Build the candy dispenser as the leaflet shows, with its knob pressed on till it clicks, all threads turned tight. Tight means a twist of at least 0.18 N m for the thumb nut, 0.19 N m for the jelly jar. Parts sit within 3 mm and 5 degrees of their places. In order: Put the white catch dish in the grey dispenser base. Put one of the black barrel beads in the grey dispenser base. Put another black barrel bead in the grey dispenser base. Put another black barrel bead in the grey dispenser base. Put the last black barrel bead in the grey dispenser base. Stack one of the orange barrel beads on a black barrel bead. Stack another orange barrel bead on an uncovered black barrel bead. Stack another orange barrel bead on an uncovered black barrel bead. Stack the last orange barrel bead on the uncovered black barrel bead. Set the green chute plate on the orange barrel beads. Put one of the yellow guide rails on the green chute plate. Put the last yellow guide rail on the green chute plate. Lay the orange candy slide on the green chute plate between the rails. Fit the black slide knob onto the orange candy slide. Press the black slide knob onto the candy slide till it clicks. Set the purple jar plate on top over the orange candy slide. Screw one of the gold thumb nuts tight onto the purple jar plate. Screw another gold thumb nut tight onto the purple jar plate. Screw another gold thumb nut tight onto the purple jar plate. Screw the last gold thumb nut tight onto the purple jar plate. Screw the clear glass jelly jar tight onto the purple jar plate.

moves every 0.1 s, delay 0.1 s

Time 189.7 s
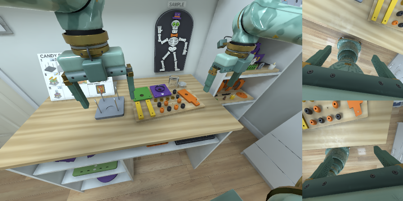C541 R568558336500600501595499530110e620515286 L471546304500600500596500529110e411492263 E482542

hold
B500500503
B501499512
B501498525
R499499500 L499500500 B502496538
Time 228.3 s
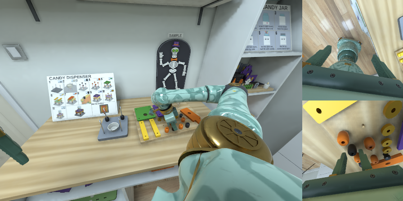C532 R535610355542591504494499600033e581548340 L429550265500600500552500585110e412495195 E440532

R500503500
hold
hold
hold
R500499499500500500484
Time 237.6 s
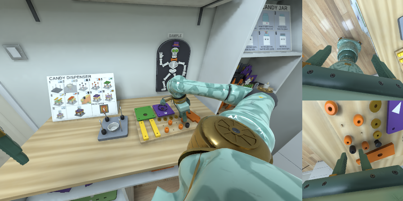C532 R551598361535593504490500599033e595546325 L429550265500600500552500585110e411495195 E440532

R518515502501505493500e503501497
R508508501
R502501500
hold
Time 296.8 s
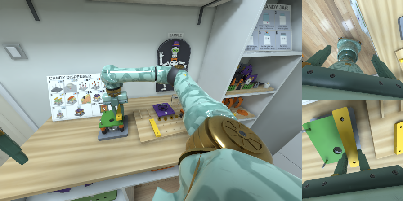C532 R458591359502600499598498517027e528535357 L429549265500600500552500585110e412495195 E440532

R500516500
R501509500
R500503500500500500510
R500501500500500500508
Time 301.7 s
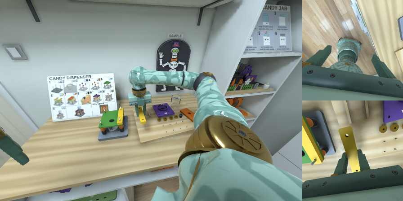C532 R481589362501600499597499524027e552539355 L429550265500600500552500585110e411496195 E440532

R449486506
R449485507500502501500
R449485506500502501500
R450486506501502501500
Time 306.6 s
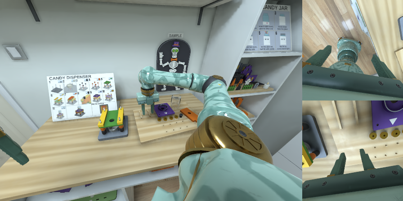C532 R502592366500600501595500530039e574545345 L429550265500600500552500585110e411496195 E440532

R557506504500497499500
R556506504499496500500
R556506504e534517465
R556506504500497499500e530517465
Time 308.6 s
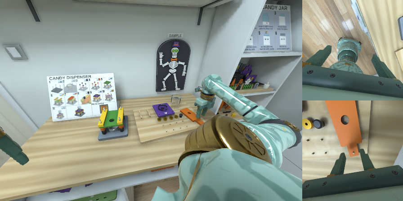C532 R578605370501600498590500544039e602568306 L429550265500600500552500585110e411495195 E440532

R500521500
R500515500
R500508499e500500499
Re501498499
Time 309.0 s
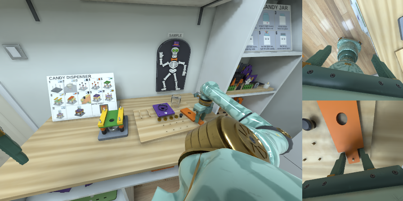C532 R578613370501600497590500544039e600572305 L429549265500600500552500585110e411495195 E440532

hold
hold
hold
R501499500500500500484
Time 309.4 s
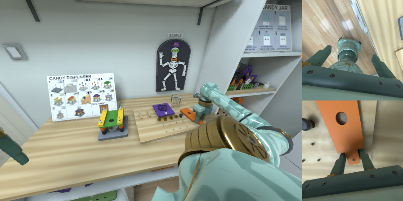C532 R578614370501600497590500544039e600573305 L429550265500600500552500585110e411495195 E440532

hold
hold
hold
R500497500
R500484500
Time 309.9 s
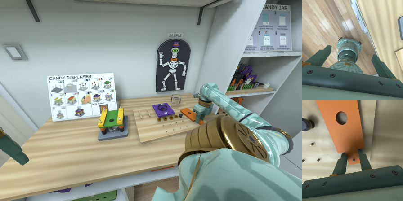C532 R578614370501600497590500544031e600572305 L429550265500600500552500585110e411495195 E440532

R500468499e507476505
R499454499e509464507
R495448498e508459508 Le500500500
R481453496499501500500e504459511
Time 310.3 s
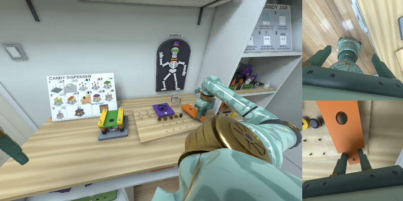C532 R578599370502600498590500544031e604559307 L429550265500600500552500585110e411495195 E440532

R466463494499502500500e499464515
R453479492500503500500e495475517
R446491491500503501500e492485519
R443496490500503501500e488488524
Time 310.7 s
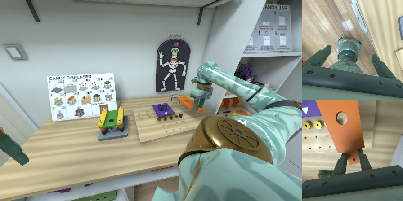C532 R563586368502600498591499541031e602547314 L429550265500600500552500585110e411495195 E440532

R444497490500503501500e484488528
R444497490500504501500e480490531
R444497490500504501500e476491533
R443496490500503501500e473493534
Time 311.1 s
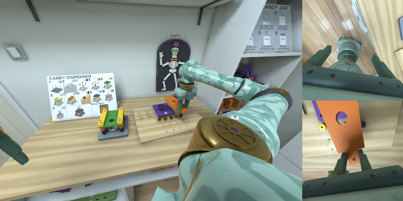C532 R540585365502600498593499536031e595543326 L429550265500600500552500585110e411495195 E440532

R443496491500503501500e469496535
R443496491500503501500
R444496491501504500500
R444497490501504500500
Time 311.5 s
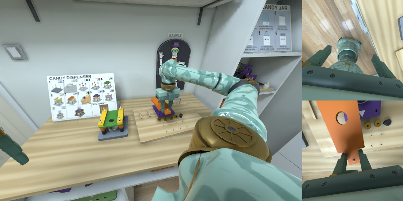C532 R516584361501600498595500532031e580541341 L429550265500600500552500585110e411496195 E440532

R444497490500503501500
R444496491500503501500
R444496491501503501500
R444496491501503501500
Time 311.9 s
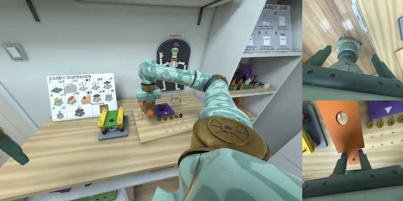C532 R492583358501600498596499527031e558543353 L429550265500600500552500585110e411495195 E440532

R443495491501503501500
R444495491501504501500
R444496491501504501500
R444496491501503500500
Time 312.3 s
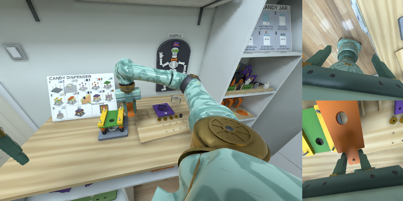C532 R469581354501600499598500522031e535544357 L429550265500600500552500585110e411495195 E440532

R445497492501503500500
R457504494
R472510496501502502500
R488509499
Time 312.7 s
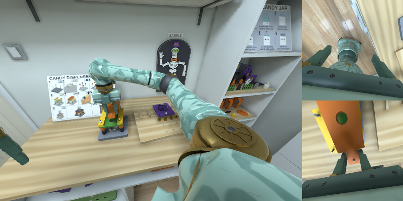C532 R449582351501600499598499519031e517544356 L429550265500600500552500585110e412495195 E440532

hold
hold
hold
R502503491500500502500
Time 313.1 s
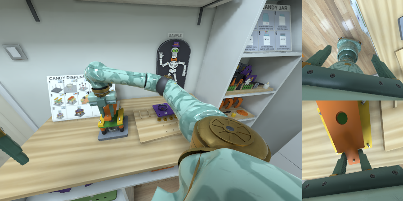C532 R446584351500600499598500518031e517545356 L429550265500600500552500585110e411495195 E440532

R504508482500500505500
R504513485500500506500
R503516493500500505500
R502516499499500504500
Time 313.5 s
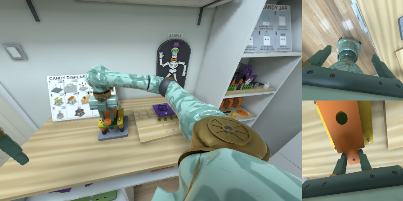C532 R447588346493600500598507518031e521549356 L429550265500600500552500585110e411496195 E440532

R501514500
R502508500
R502503500501500498500
R502501500501500496500
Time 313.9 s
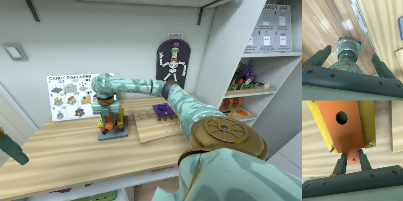C532 R448593346491600499598509518031e523551356 L429550265500600500552500585110e411495195 E440532

R501501500501500495500
R501502500501500495500
R500504500501500495500
R500506499501500497500
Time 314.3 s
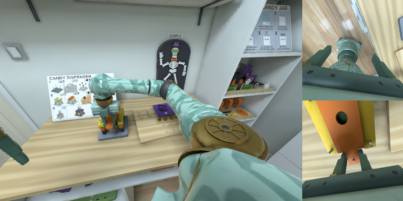C532 R448594346498600500598502518031e519550356 L429550265500600500552500585110e411495195 E440532

R500507499
hold
R500501500
hold
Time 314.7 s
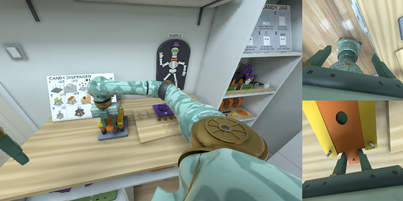C532 R448596346500600501598500518031e518551356 L429550265500600500552500585110e411496195 E440532

hold
R500501500500500500510
R500501500500500500508
hold
hold
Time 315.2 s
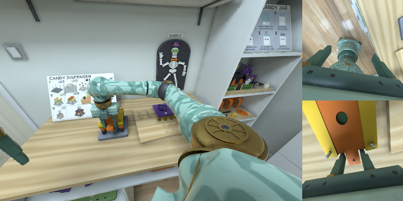C532 R448596346500600501598500518039e518551356 L429550265500600500552500585110e411496195 E440532

R501497499
R501488499
R500477500
R500467500
R500462499
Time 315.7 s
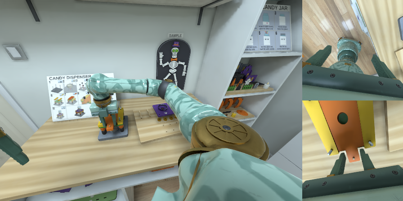C532 R448588346500600501598500518039e518546356 L429550265500600500552500585110e411495195 E440532

R501466499
R501474500
R500487500
hold
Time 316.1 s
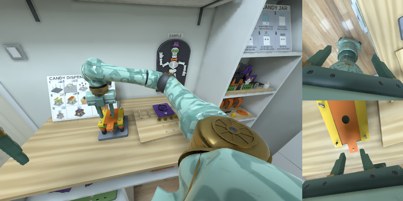C532 R448577346500600501598500518039e517540356 L429550265500600500552500585110e411496195 E440532

hold
R501499500
hold
B503503501
B508509501
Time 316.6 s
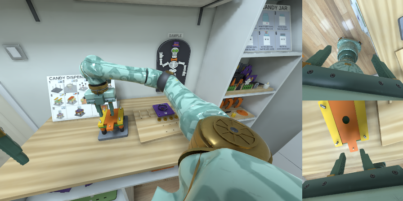C532 R448577346500600500598500518039e516540356 L429550265500600500552500585110e411495195 E440532

B513514501
B514514501
R499500499 B510510501
hold
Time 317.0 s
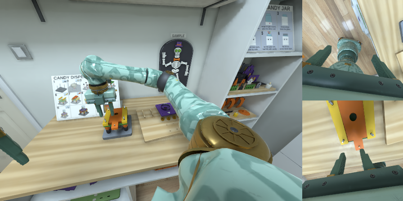C532 R448577346500600501598500518039e517540356 L429550265500600500552499585110e412495195 E440532

hold
hold
hold
hold
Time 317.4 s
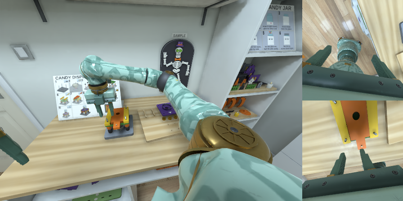C532 R448577346500600501598500518039e517540356 L429550265500600500552500585110e411495195 E440532

hold
hold
R515502505500495500490
R530505511500489500500
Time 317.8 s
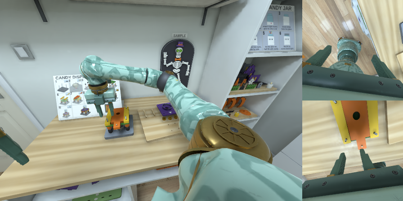C532 R448577346500600501598500519039e519540356 L429550265500600500552500585110e411495195 E440532

R544508516500484500500
R550509517500482501500
R553510518500481500500
R553510519500481500500
